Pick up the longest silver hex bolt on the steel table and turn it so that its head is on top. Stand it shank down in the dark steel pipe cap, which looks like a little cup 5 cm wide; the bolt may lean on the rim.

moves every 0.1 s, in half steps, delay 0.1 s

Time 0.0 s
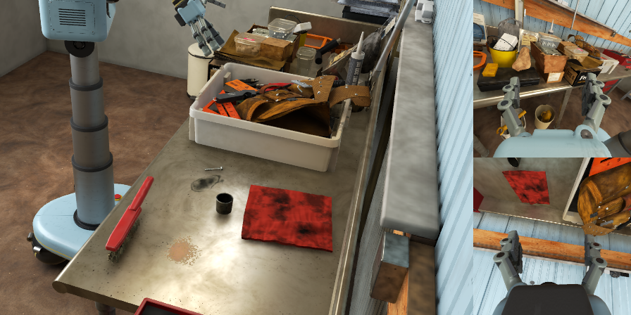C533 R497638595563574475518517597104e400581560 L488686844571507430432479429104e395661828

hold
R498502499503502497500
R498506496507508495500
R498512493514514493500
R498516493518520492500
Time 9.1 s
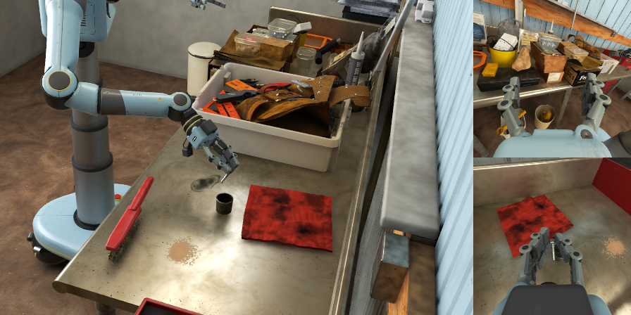C533 R510705542567546441437492423011e394666570 L488686844571507430432479430104e395661828

R500512463506500471500
R498510477505498478500
R498506487503498487500
R500502494501498493500
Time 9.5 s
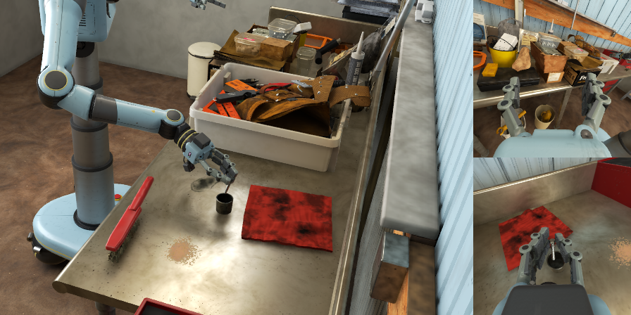C533 R510708535574534442437507423011e391665570 L488686844571508430432479430104e395661828

hold
R500500500
hold
hold
R501510493501500498500
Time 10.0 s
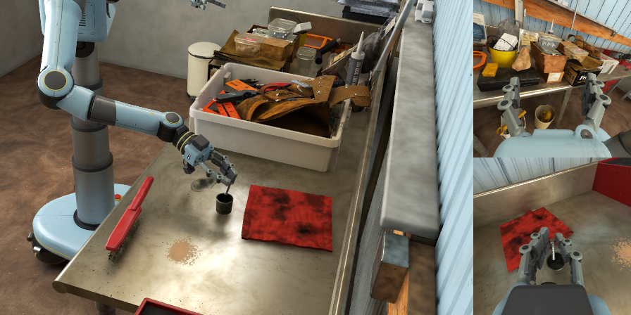C533 R510708535575533443438508422011e391665570 L488686844571508430432479429104e395661828

R503522484
R503536484
R501540490
R498538496500502500500
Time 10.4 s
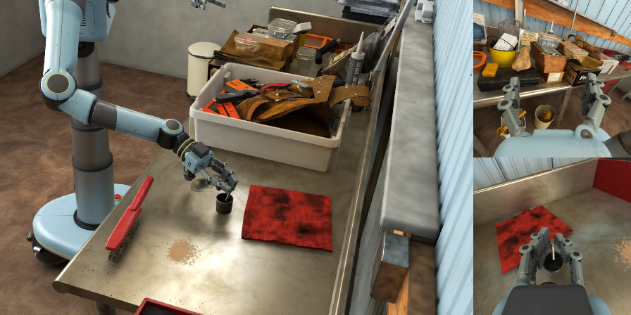C533 R511713532575533443438509422011e392668572 L488686844571508430432479429104e395661828

R498530499
R500520500
R500510500
hold
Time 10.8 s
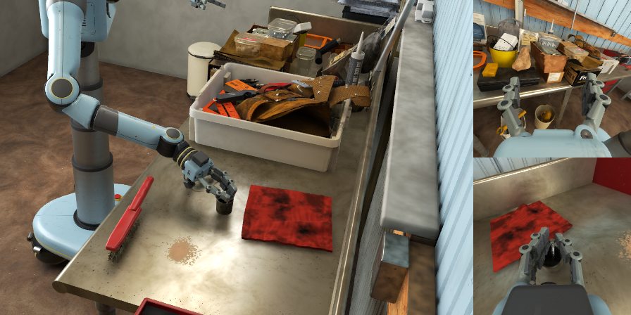C533 R511719532575533443437509423011e394673576 L488686844571508430432479429104e395661828

hold
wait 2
R500500500500500500514
hold
hold
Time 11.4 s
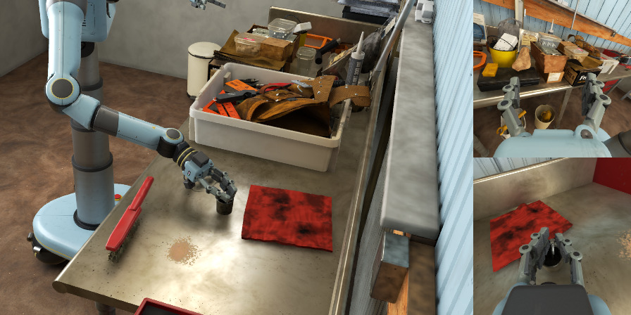C533 R511719532575533443437509423019e394673577 L488686844571508430432479429104e395661828

hold
R497498500
R493490505
R485478511502500501540
